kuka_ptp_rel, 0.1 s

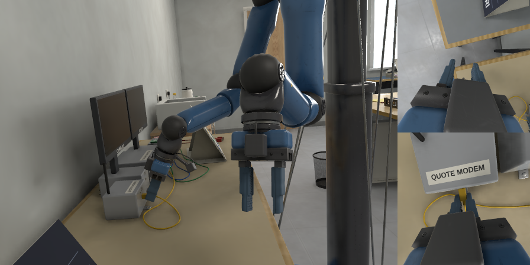R joints -44 24 57 -19 -64 50, 522 128 43, 42 0 -91, 0 -100 0, 15. L joints 61 -8 124 -5 -96 4, 242 538 179, 9 32 -94, 92 -39 -5, 41. Torso joints 746. Base. Camera 308 1036 411, 5 -98 -20, -100 -4 -9

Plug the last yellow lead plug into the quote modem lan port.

R: PTP_REL {A1 -0.02, A2 0.06, A3 -0.10, A4 -0.02, A5 0.02, A6 0.03}
R: GRIP(23.6)
L: PTP_REL {A1 -6.33, A2 -0.97, A3 0.15, A4 -3.39, A5 -0.41, A6 3.51}
L: GRIP(43.7)
